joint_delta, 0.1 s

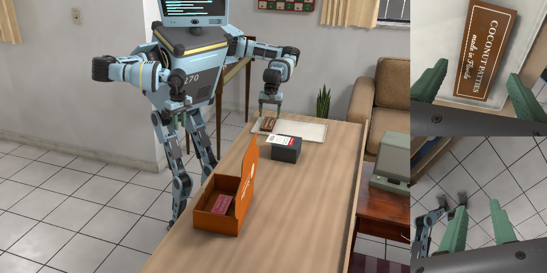R joints 145 66 -121 117 102 -84 43, 426 -343 171, 0 0 -100, 6 -100 0, 29. L joints 99 47 -85 116 80 -89 13, 432 197 59, 0 0 -100, -83 -56 0, 77. Torso joints 444. Base. Camera 1719 -1190 935, -70 53 -47, 61 79 -2

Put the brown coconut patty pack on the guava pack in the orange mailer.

R500500500501500500501500 L479483490480473518499500 B500500500
